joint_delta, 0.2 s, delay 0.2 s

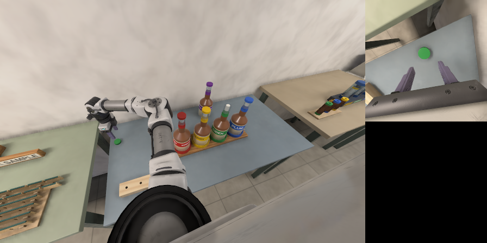R joints 15 89 -102 72 -87 79 -21, 820 217 839, 0 0 -100, 98 -21 0, 60. Torso joints 662. Base. Head -20 48. Camera 244 -27 1452, 63 -23 -74, -34 -94 0

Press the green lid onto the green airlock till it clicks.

R468455475452475459492500 B500500500 E501500
